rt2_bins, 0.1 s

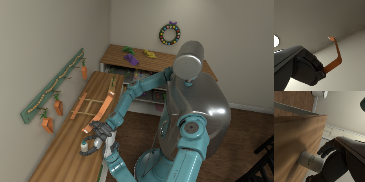R 572 188 48, 86 15 -49, -17 99 0, 65, tips 15 7 124, 21 87 126, 4 86 125. L 498 244 322, 86 -33 39, 40 -6 -92, 0, tips 16 -42 122, 21 -51 123, 5 -53 123. Base. Camera 362 623 825, -3 -79 -62, -99 -8 14

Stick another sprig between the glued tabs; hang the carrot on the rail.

0 123 117 140 131 133 123 93 128 130 128 127 129 127 128 128 128 128 128 128 128 128 128 255 128 128 128 128 128 128 128 128 128 128 128 128
